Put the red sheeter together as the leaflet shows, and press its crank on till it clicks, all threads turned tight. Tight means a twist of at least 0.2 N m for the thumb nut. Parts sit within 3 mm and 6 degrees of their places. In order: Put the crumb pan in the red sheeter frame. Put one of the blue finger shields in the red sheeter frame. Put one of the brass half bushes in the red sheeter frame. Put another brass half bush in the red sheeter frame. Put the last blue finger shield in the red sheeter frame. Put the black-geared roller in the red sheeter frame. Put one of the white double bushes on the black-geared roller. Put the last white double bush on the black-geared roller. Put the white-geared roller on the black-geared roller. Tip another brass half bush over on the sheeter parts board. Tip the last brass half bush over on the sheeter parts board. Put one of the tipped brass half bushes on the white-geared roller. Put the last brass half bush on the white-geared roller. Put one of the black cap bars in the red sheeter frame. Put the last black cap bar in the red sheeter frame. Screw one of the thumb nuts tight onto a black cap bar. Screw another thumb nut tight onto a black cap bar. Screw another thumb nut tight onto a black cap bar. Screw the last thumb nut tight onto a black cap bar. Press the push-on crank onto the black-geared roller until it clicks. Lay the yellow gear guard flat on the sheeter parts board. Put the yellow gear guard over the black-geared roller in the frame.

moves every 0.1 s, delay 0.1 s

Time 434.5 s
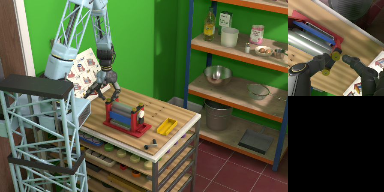C530 R444788737501600500400501501030t500472676i530625657m500526678r470625657e433613690

R500500499500451501500
R500500500500472500500
R500500500500491500500
hold
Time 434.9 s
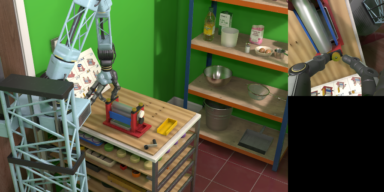C530 R444788737500600500415500447030t500472676i530625657m500526678r470625657e440614686

R500500500
Rt500502500m500499500
R499502500500501500500t500505500m500495500
R499505500500502500500t500506500
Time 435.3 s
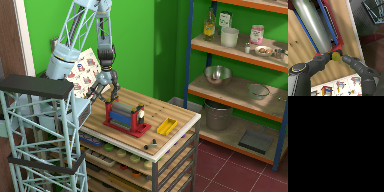C530 R444788737500600500415500448029t500473676i530625657m500526678r470625657e441614686

R500505500500504500500t500506500m500495500
R500502500500507500500t500501500m500494500
R500500499500516500500t500504498m500495498
R500500499500527500500t500513495i500495504m500481492r500495504
